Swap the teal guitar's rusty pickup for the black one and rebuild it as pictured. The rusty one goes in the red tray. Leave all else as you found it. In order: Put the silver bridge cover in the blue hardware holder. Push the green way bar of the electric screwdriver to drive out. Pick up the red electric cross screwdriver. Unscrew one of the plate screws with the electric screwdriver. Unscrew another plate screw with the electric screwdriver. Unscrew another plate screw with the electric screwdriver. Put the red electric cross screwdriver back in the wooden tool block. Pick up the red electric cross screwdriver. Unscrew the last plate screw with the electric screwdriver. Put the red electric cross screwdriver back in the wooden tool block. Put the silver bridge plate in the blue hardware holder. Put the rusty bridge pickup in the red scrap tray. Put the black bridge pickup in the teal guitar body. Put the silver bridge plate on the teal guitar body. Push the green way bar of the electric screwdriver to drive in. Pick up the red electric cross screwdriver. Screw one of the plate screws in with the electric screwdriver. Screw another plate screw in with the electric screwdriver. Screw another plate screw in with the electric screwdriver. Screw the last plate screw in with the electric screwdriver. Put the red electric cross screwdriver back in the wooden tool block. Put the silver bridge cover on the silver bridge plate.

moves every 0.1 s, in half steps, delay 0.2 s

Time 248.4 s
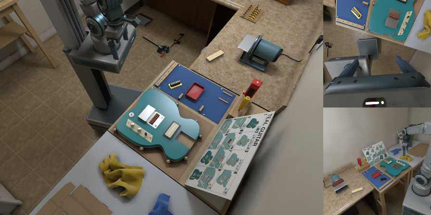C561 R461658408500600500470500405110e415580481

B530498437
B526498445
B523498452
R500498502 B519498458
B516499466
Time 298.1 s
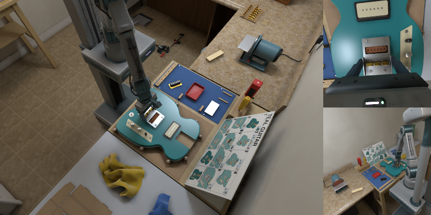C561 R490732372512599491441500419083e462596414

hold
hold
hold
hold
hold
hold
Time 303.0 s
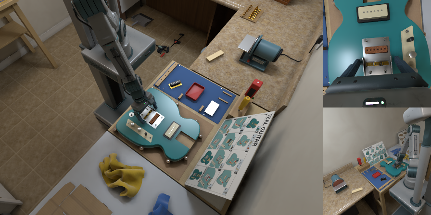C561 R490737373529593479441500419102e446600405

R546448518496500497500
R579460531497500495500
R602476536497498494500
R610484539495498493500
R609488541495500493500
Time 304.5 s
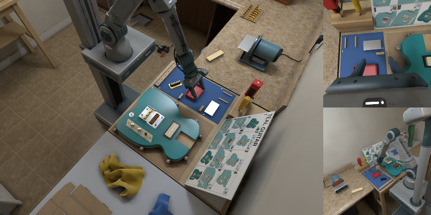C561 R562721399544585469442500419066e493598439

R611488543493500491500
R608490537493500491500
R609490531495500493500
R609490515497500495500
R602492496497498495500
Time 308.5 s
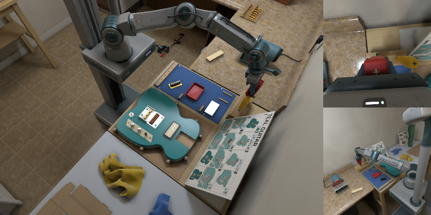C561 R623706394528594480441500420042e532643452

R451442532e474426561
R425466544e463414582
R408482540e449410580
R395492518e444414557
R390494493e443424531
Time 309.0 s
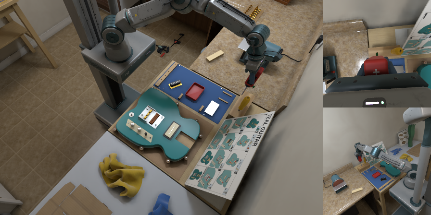C561 R612692401528594479441500419042e523623466

R391496471e446434509
R394498459e450444495
R397496456e452448485
R397496458e450452481
R397496458500500500500e450456479
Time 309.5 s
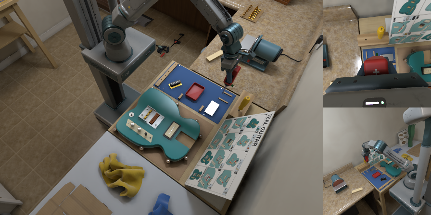C561 R584691397528594479441500419042e509606469

R397496458e451458477
R397496458e449460475
R397496458e449464473
R397496458e449468473
R397496458e449472471
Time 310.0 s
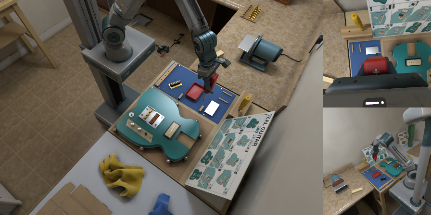C561 R557690385528594479441500419042e495595463

R398496460500500500500e449474471
R399496458e451476471
R399496458e453480471
R398498460e455484472
R404506463e463488473
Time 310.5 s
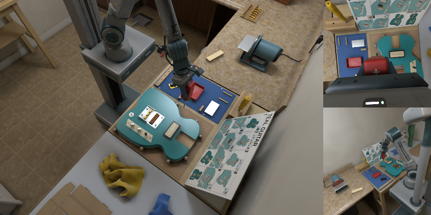C561 R530690374528594479441500419042e482588455

R413516468e476494470
R442528480e491500475
R471532492e502506482
R490522501e505506491
Re502502498
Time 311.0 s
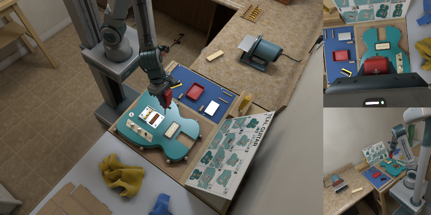C561 R510694367528594479441500419042e477587448

hold
R500498500
hold
hold
hold
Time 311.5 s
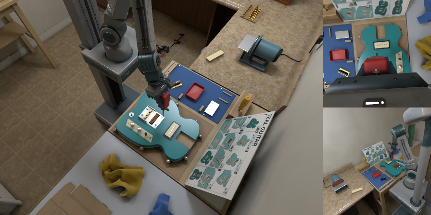C561 R509696367528594479441500419042e478588448

R495502503
R491506505
R491506505
R494506501
R498508502
R500510500
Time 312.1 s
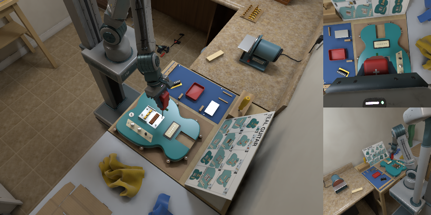C561 R508697368528594479441500419042e477588447

R500512500
R500514500
R500516500
R502516500498498500500
hold
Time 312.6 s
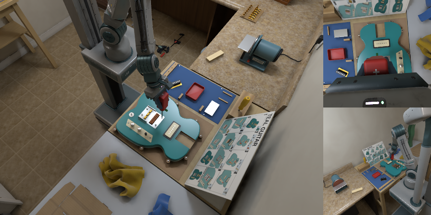C561 R508699368528594479441500420042e478588446

hold
R502516498
hold
hold
hold
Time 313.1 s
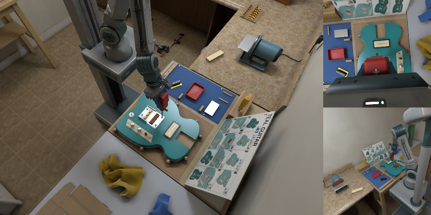C561 R508699368529594479441500419042e477588446

hold
hold
R501496496
R495478489
R479476465
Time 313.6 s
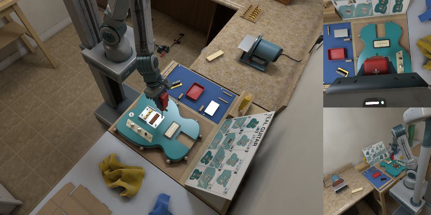C561 R508699368528594479441500419042e477588447

R461486444498502500500
R463500445
R473502458
R487498480
hold
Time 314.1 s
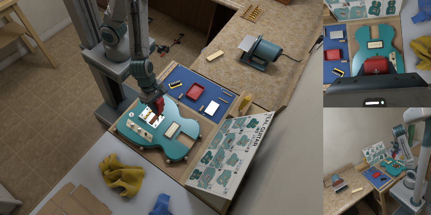C561 R501697357528594479441500419042e478590440

R498498500
Re506502501
hold
hold
R500498500
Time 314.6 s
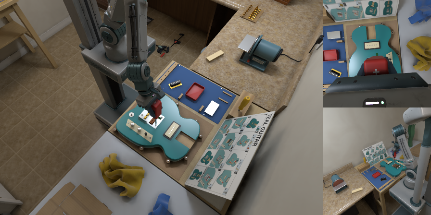C561 R500696356528594479441500419042e479590440

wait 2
R500502502
R497508504
R497512504
R498512502
R498512502
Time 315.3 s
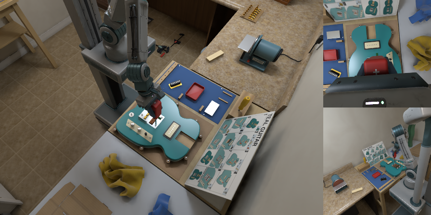C561 R500698356528594479441500419042e479590439

R500512500
R500514500
hold
hold
hold
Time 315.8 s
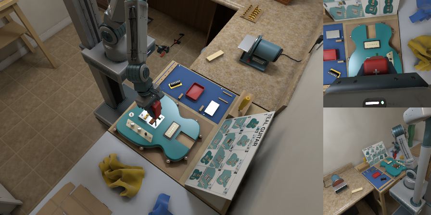C561 R499699356528594479441500420042e479591438

hold
hold
hold
hold
hold
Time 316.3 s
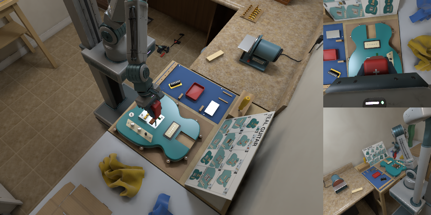C561 R499699356528594479441500419042e479591439

hold
hold
hold
R504496503
R509480509
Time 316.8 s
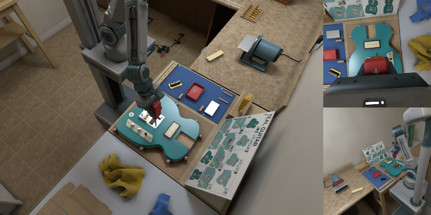C561 R499699356528594479441500420042e479591439

R526478532
R539488552
R540498550
R530500534
R514500518
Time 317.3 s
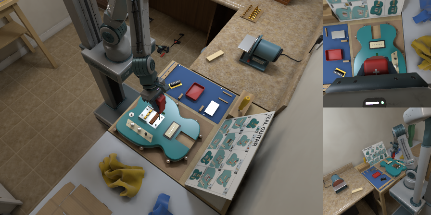C561 R507696366528594479441499419042e477588446

hold
hold
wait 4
R497504504
R497508506
R497510504e508504497
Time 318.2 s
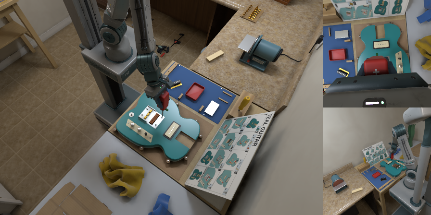C561 R508697367528594479441500419042e476587447

R498512502e511506495
R500514500
R500512500
R500514500
R500514500500500500500
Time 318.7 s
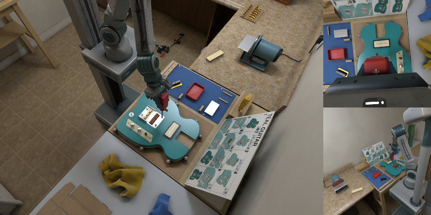C561 R508699368528594479441500419042e478588446

hold
R502514500
hold
hold
hold
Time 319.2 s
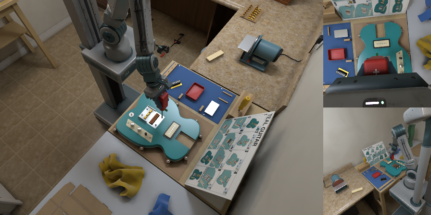C561 R508699368529594479441500420042e477588447

hold
hold
hold
hold
hold
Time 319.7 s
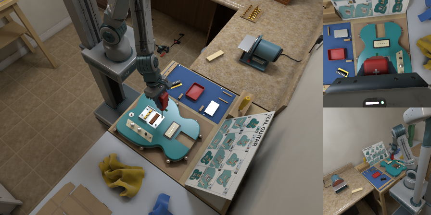C561 R508699368528594479441500420042e477588447

hold
hold
hold
hold
R508492503
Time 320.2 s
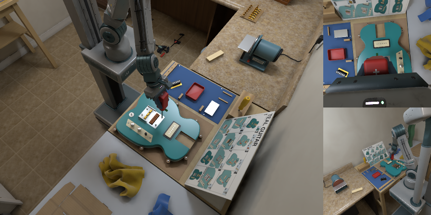C561 R508699368529593479441500420042e477588447

R521474509
R553466523
R584474538
R601488544e536510535
R607492545e546514536
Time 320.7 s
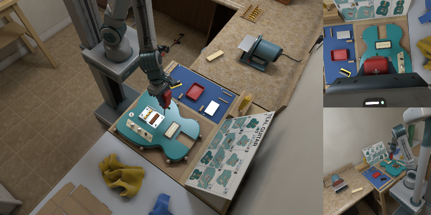C561 R515694371528594479441500420042e478587452

R605492546e546518534
R603492546e544520534
R603492546500498500500e546524534
R605492546e548526533
R605492546e548530533
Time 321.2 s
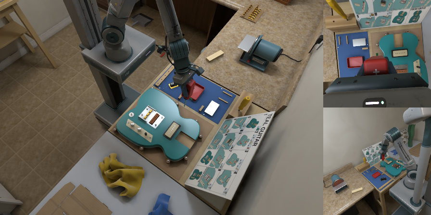C561 R543693383528594479441500419042e490592461

R603492546e548534531
R603492546e548536531
R605492546e551540527
R605492544e549542525
R603492544e550546519
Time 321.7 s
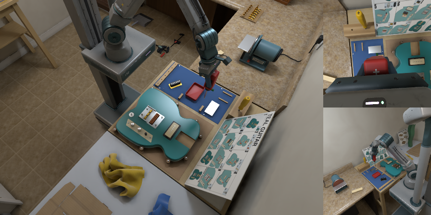C561 R570691395528594479441500419042e503601470

R604492538e551552511
R607494529e557560500
R610498507e561570478
R611502487e564580456
R602506465500498498500e559586433
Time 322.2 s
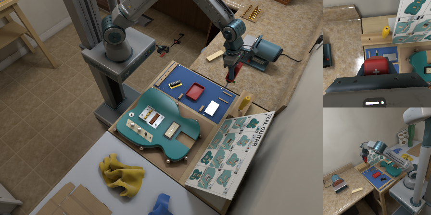C561 R599690404528594479441500419042e518617471

R589508454
R566506457
R545504466
R521498481
hold
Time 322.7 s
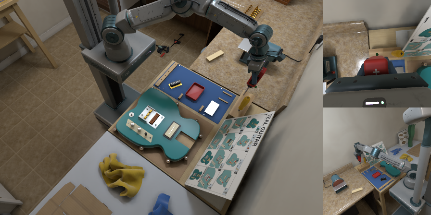C561 R622692396528594480442500419042e530638452

hold
hold
hold
hold
R498498500
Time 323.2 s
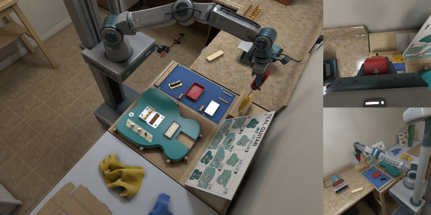C561 R623692394529594480442500419042e530639451

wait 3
R498510500
R498522500
R500528502
R500526502
R498530500
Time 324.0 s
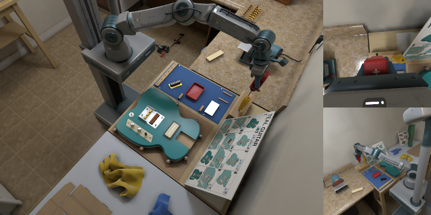C561 R623696394529594480442500419042e531640452

R498540500
R500548500
R500552500
R500544500
R500528502
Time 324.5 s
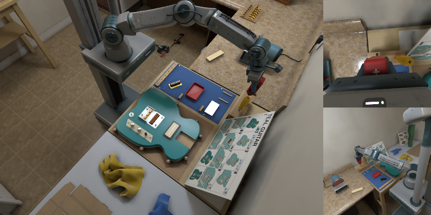C561 R623708394529594480442500419042e532643453

R500512500
hold
hold
hold
R498498500500500500524
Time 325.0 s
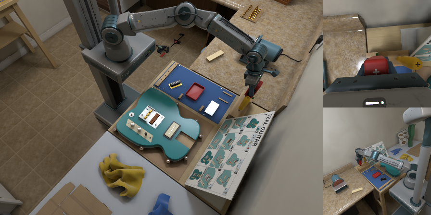C561 R623712394529594480442500419042e533645453

hold
hold
hold
hold
hold
R488484498
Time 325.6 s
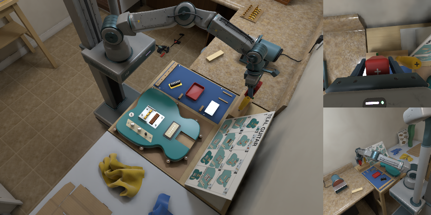C561 R623712394529594480442500419066e532644453

R472472496500500500536
R441482490502500502500e480446528
R411506484e475438533
R392518479501502504500e470432528
R379524468503502506500e466436514
